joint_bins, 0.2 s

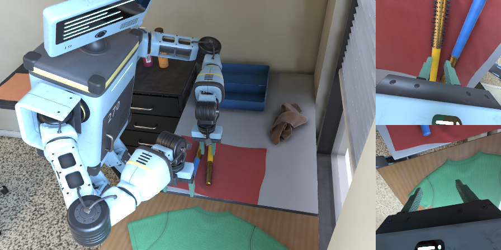R joints 91 51 -84 127 77 -90 -16, 372 -207 134, 1 0 -100, 100 1 1, 82. L joints 94 23 -100 105 74 -79 -2, 405 60 55, -1 0 -100, -100 -8 1, 31. Torso joints 472. Base. Camera 670 -860 1038, -26 71 -66, 96 27 -8

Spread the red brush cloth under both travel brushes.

119 107 122 140 114 126 159 114 130 143 129 159 126 122 140 71 128 128 128 128
